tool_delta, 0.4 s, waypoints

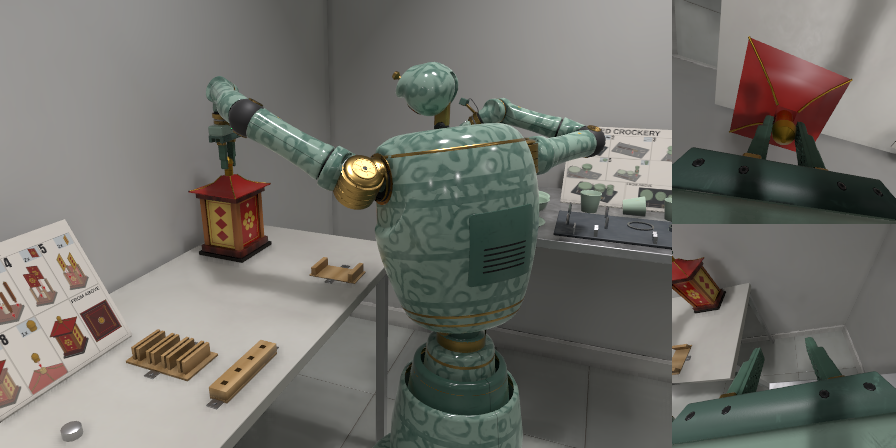R 351 374 1825, -77 57 29, 34 -1 94, 58. L -331 369 1599, -1 100 1, -36 1 -93, 30. Base. Camera 649, -1 33 94, 100 2 0

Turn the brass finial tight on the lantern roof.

R500500500500500501500 L500501499500500457515 B500500499
